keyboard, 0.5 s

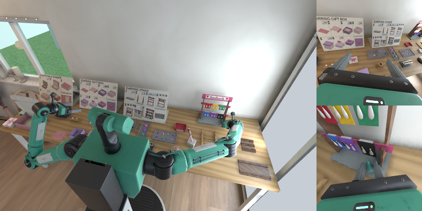R 551 1043 987, -24 56 79, 96 1 29, 25. L -606 728 842, 47 53 70, 83 0 -56, 110. Base. Camera 1096, -1 65 76, 100 2 0

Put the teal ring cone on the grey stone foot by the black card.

R> f2 k1 l2 x4
